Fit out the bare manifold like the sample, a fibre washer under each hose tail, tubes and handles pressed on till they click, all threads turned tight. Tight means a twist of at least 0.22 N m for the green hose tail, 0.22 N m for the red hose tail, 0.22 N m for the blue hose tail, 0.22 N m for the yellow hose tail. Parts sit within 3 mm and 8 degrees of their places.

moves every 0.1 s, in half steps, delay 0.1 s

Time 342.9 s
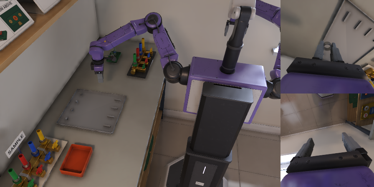C543 R645691587500600500403500526094e680640511 L440731533499600500508500400025e519649550

L578474630500506500500e588492512
L578476630e581496507
L578476630502504500500e572498503
L578476630502504498500e561502500
L578476630502506498500e551504500
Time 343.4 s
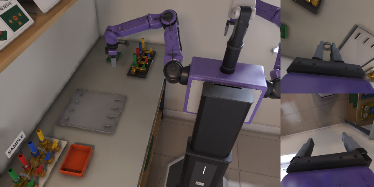C543 R645691588500600500403500526094e680640511 L458725564499600500504500400025e539647553

L576478630e541506502
L576478630502504500500e533508502
L578480630502506500500e523510504
L578480630e512514508
L578480630502504500500e500518512
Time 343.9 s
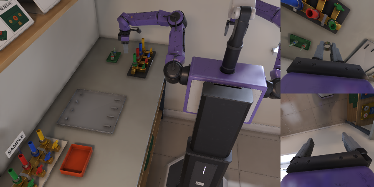C543 R645691588500600500403500526094e680640511 L476720594499600500500500400025e549649554

L576480630502504500500e489524516
L576482628502506500500e477530521
L572486621e466534523
L564488610502504500500e456540523
L552492590e451542522
